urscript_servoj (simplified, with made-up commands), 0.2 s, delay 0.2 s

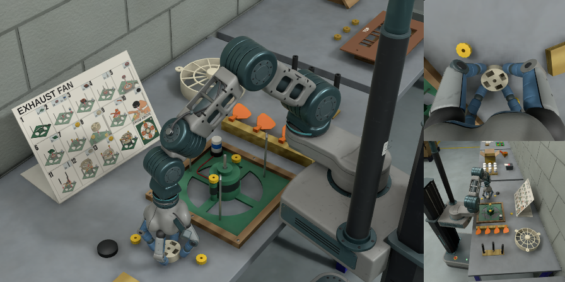R joints -6 -78 41 94 0 45 51, 271 442 822, 0 0 -100, 84 54 0, 53, tips 0 -35 158, 36 0 158, 0 37 158, -36 0 158. Torso joints 577. Base. Camera -609 1089 2024, 58 -52 -63, -67 -74 0
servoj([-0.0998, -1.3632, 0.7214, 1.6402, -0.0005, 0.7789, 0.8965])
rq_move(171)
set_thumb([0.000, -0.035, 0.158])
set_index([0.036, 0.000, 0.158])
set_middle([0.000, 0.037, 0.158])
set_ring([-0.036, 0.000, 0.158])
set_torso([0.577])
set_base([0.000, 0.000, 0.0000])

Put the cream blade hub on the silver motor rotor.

rq_move(200)
set_thumb([0.000, -0.012, 0.146])
set_index([0.001, 0.000, 0.139])
set_middle([0.000, 0.000, 0.139])
set_ring([0.000, 0.000, 0.139])
set_base([0.000, 0.000, -0.0002])
